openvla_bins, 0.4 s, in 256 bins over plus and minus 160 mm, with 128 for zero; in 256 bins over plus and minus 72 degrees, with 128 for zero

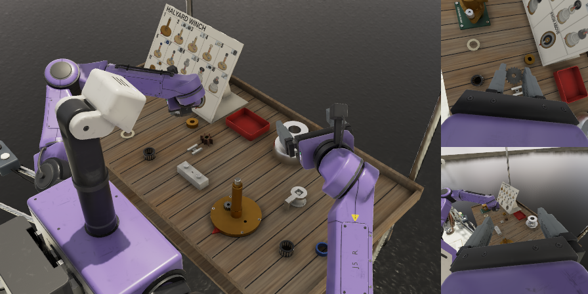R 170 -48 950, -19 -49 85, 97 -24 8, 94. L -133 -123 1520, -21 18 96, 94 -21 25, 36. Base. Camera 1070, 1 -75 -66

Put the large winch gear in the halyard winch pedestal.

128 128 128 128 128 128 255 166 160 73 128 125 126 70 128 128 128
